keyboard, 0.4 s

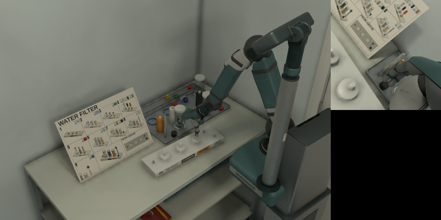R 99 1257 1483, 0 100 0, -80 0 60, 71, tips 15 4 125, 24 90 126, 6 90 125. Base. Camera 1378, -1 61 79, 100 1 0

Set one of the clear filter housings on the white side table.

> d12 r25 w31 e5
